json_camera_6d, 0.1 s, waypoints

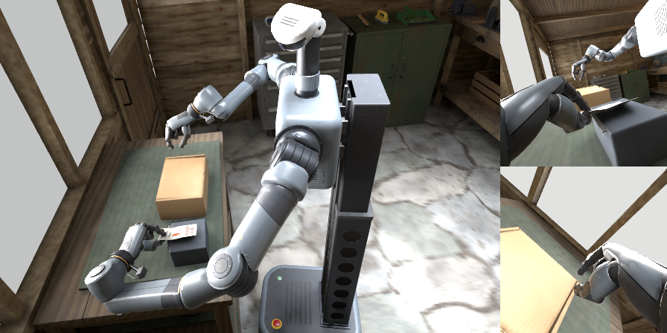R -278 -83 1287, -18 80 57, -96 -1 -29, 9, tips 17 28 123, 25 64 125, 6 44 75, -13 41 66. L -272 211 1035, 49 15 86, 17 95 -26, 0, tips 17 -37 123, 24 -51 124, 6 -44 68, -13 -41 61. Base. Camera 893, -7 -78 -62
{"right": {"position": [-0.278, -0.083, 1.287], "rotation": [0.227, 0.597, -0.769, -0.957, -0.010, -0.290], "gripper": 0.009, "thumb": [0.017, 0.028, 0.123], "index": [0.025, 0.064, 0.125], "middle": [0.006, 0.044, 0.075], "ring": [-0.013, 0.041, 0.066]}, "left": {"position": [-0.272, 0.211, 1.035], "rotation": [0.852, -0.274, -0.446, 0.170, 0.951, -0.259], "gripper": 0.000, "thumb": [0.017, -0.037, 0.123], "index": [0.024, -0.051, 0.124], "middle": [0.006, -0.044, 0.068], "ring": [-0.013, -0.041, 0.061]}, "base": [0.000, 0.000, 0.000]}

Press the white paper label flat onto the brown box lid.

{"right": {"position": [-0.278, -0.082, 1.287], "rotation": [0.228, 0.600, -0.767, -0.957, -0.007, -0.290], "gripper": 0.009, "thumb": [0.016, 0.029, 0.124], "index": [0.025, 0.064, 0.125], "middle": [0.006, 0.044, 0.075], "ring": [-0.013, 0.041, 0.066]}, "left": {"position": [-0.268, 0.195, 1.023], "rotation": [0.871, -0.135, -0.472, 0.089, 0.989, -0.117], "gripper": 0.000, "thumb": [0.017, -0.039, 0.123], "index": [0.024, -0.049, 0.123], "middle": [0.006, -0.044, 0.068], "ring": [-0.013, -0.042, 0.061]}, "base": [0.000, 0.000, 0.000]}
